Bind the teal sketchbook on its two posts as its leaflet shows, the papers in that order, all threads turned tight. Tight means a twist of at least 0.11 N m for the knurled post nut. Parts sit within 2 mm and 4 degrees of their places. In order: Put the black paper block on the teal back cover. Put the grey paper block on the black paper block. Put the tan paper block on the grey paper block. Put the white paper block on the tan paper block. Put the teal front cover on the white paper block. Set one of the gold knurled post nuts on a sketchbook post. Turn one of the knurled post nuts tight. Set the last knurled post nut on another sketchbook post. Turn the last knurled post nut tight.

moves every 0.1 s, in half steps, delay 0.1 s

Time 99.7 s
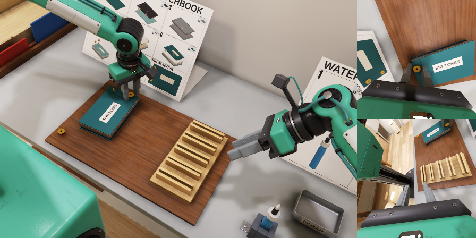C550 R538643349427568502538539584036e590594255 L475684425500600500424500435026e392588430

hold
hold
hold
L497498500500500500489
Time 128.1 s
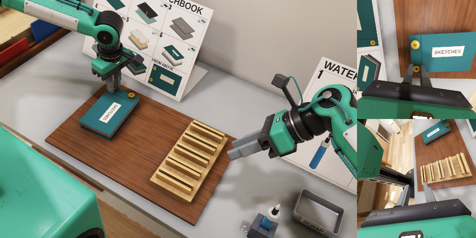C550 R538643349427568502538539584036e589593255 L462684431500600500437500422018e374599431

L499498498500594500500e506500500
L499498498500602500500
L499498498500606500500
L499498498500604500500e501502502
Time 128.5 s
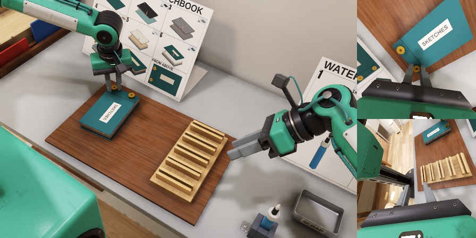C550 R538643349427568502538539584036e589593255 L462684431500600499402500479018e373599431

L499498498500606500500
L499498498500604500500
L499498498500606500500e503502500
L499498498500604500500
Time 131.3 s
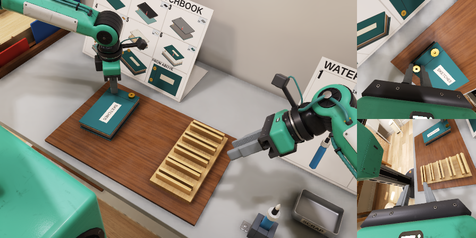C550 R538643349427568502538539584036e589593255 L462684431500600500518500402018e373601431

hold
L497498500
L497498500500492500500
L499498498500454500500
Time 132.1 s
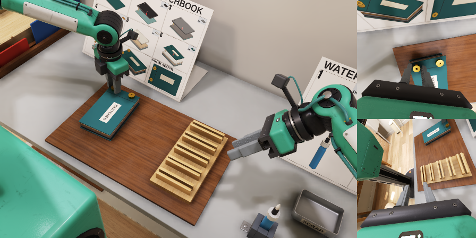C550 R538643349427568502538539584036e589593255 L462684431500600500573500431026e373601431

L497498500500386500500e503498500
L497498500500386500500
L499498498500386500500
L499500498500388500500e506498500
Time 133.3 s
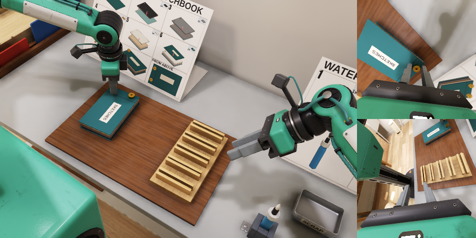C550 R538643349427568502538539584036e589593255 L462684431500600500482500598026e373600431

L499500498500386500500e501504502
L497498500500388500500e503496500
L497498500500388500500
L499498498500386500500e503500500
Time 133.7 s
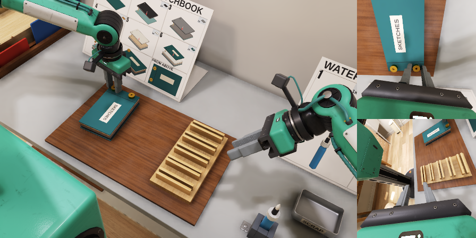C550 R538643349427568502538539584036e589593255 L461684431500600500415500552026e373600431

L499498498502386499500
L499498498502386499500e503498500
L499498498499388498500
L499498498499388498500e506500500
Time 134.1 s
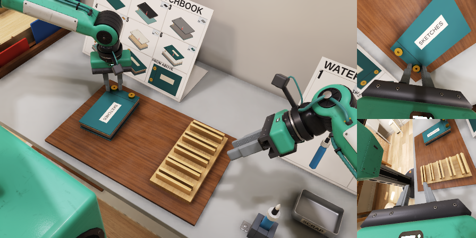C550 R538643349427568502538539584036e589593255 L462684431500600500404500471026e373600431

L497500500500394500500
L499498498500434500500
L499498498500476500500
hold
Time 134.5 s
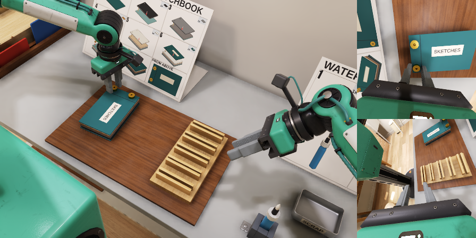C550 R538643349427568502538539584036e589593255 L462684431500600499438499422026e373599431

hold
L499498498502502499489
hold
L499498498500500500500
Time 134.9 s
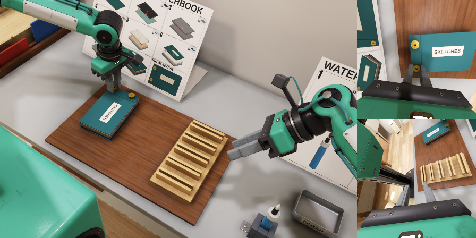C550 R538643349427568502538539584036e589593255 L462684431500600500438500422018e373599431

hold
L499498498500508500500
L499498498500546500500e506498500
L499498498500588500500
L499498498500610500500e506502500
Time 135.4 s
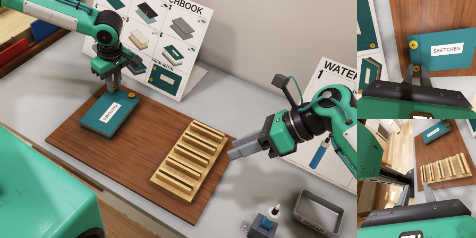C550 R538643349427568502538539584036e589593255 L462684431500600500428500431018e373599431

L499498498500614500500
L499498498500612500500e506502500
L497500500500612500500
L499500498500614500500e506500500
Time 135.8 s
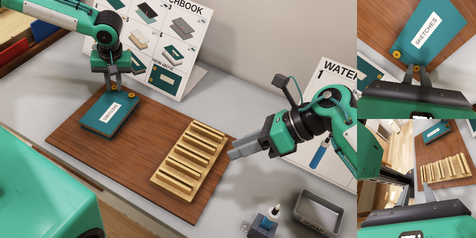C550 R538643349427568502538539584036e589593255 L462684431500600500400500505018e373600431

L499500498500614500500
L499500498500614500500
L499500498500614500500e501504502
L497500500500614500500
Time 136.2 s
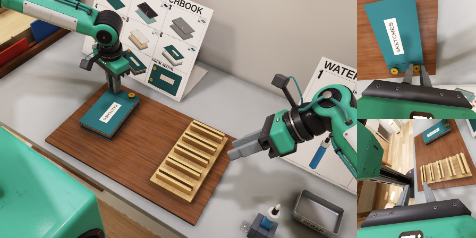C550 R538643349427568502538539584036e589594255 L462684431500600500437500577018e373600431

L497500500501612502500e508500501
L499500498501612502500
L499500498500612500500
L499500498500614500500e498502501
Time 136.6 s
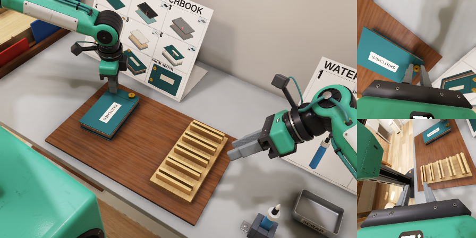C550 R538643349427568502538539584036e589593255 L462684431500600500515500599018e373600431

L497500500500614500500
L499500498500612500500e506500500
L499500498500612500500
L499500498500612500500e506502500
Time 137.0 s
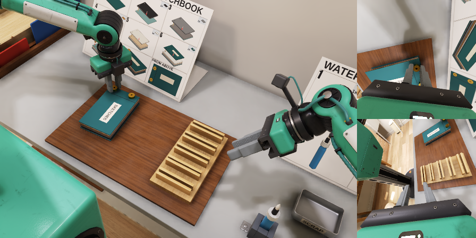C550 R538643349427568502538539584036e589593255 L462684431500600500584500555018e373601431

L497500500500612500500
L497500500500614500500e506500500
L497500500500614500500
L499500498500612500500
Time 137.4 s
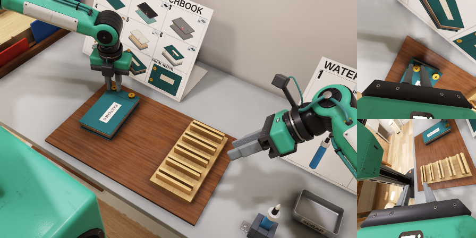C550 R538643349427568502538539584036e589593255 L462684431500600500597500475018e373601431

L499500498500612500500e501504502
L499500498500614500500
L499500498500608500500e506498500
L499500498500568500500
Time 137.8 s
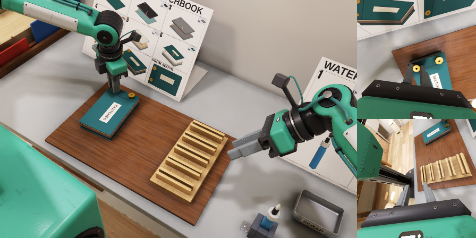C550 R538643349427568502538539584036e589593255 L462684431500600500547500412018e373601431

hold
L497500500499504498500
hold
hold
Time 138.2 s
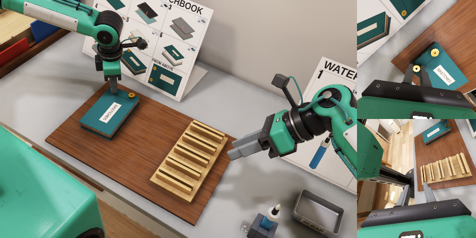C550 R538643349427568502538539584036e589593255 L462684431500600500518500402018e373601431

L499500498501500502510
L499500498501500502508
hold
hold
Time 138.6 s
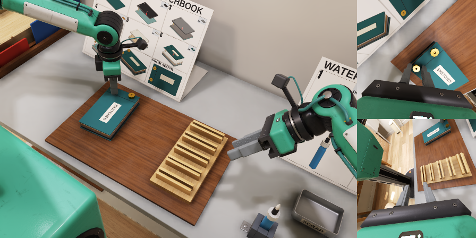C550 R538643349427568502538539584036e589593255 L462684431500600500518500402026e373601431

L499496498500492500500
L499496498499452498500
L499498498500412497500e500500500
L497500500502392499500
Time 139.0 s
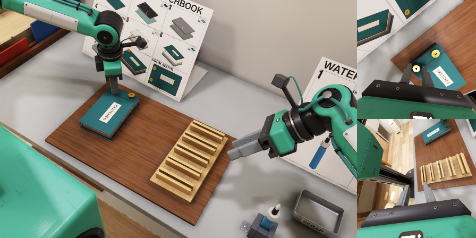C550 R538643349427568502538539584036e589593255 L462684431500600500532500405026e373601431

L499498498500388500500
L499498498500386500500e506498500
L499498498500384500500
L499498498500386500500
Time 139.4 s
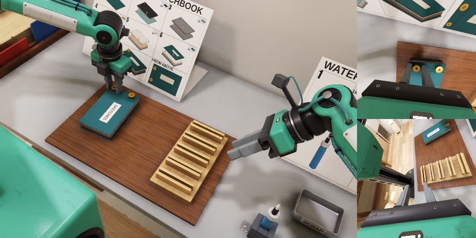C550 R538643349427568502538539584036e589593255 L462684431500600500591500458026e373601431

L497498500500388500500e506498500
L498498501500388500500
L500498500500388500500
L499498498500386500500e506498500
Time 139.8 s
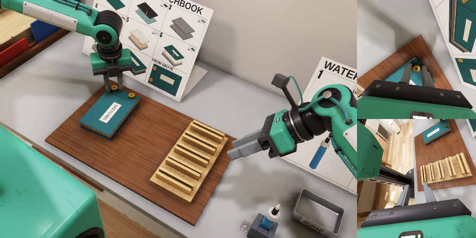C550 R538643349427568502538539584036e589593255 L462684431500600500592500539026e373601431

L499498498500388500500
L499498498500386500500
L497498500500386500500e503498500
L497498500500388500500
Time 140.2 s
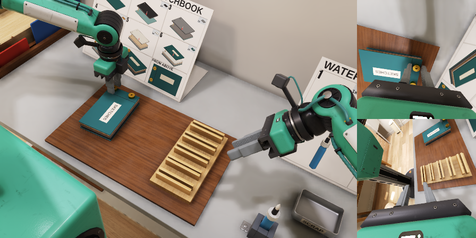C550 R538643349427568502538539584036e589593255 L462684431500600500532500595026e373601431

L499498498500386500500e506496500
L499498498500386500500
L499498498500386500500
L499500498500386500500e506500500
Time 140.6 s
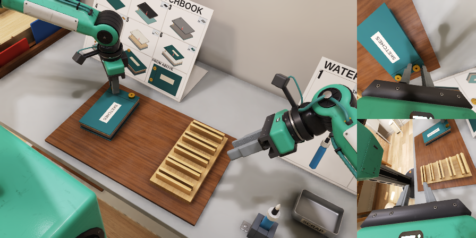C550 R538643349427568502538539584036e589593255 L462684431500600500452500588026e373600431

L499498498502388499500
L499496498502388499500e503496500
L497498497499388498500
L499498498499386498500e503498500
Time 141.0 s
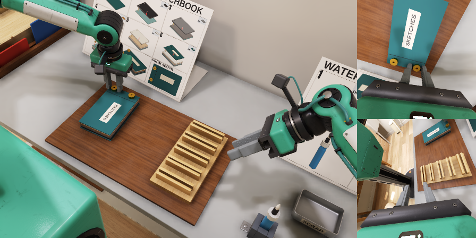C550 R538643349427568502538539584036e589593255 L462684431500600500403500523026e373600431

L499500498500386500500
L500498500500388500500
L499498498500396500500e503498500
L497498500502432499500
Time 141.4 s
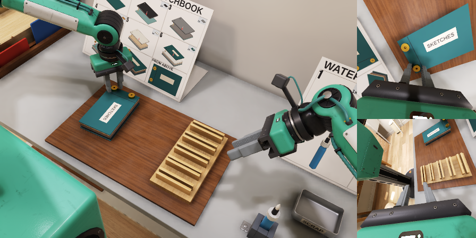C550 R538643349427568502538539584036e589593255 L462684431500600500418500443026e374600431

hold
hold
hold
L499498498500500500489
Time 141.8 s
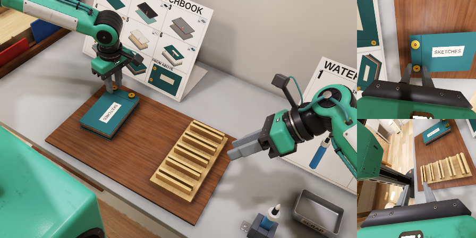C550 R538643349427568502538539584036e589593255 L462684431500600500438500421026e373599431

hold
hold
hold
L499498498500526500500
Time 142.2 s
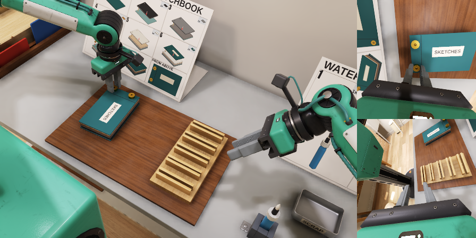C550 R538643349427568502538539584036e589593255 L462684431500600500438500421018e373599431

L499498498500570500500
L499498498500602500500e506500500
L499498498500612500500
L499498498500612500500
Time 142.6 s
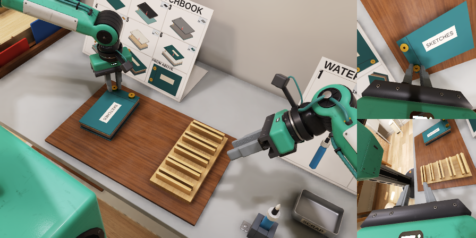C550 R538643349427568502538539584036e589593255 L462684431500600500407500464018e373599431

L499500498500612500500e506502500
L499500498500612500500
L499500498500612500500
L499500498500614500500e501504502
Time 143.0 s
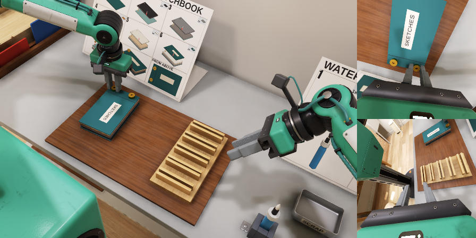C550 R538643349427568502538539584036e589594255 L462684431500600500411500545018e373600431

L499500498500614500500
L499500498501612502500e508500501
L499500498501612502500
L499500498500612500500e506502500
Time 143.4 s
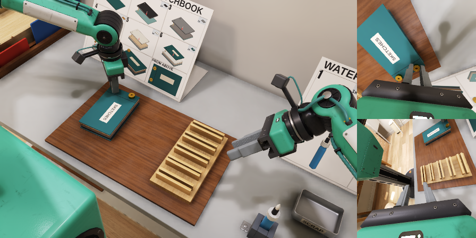C550 R538643349427568502538539584036e589593255 L462684431500600500473500596018e373600431

L499500498500612500500
L499500498500612500500
L499500498500614500500e501506502
L497500500500614500500
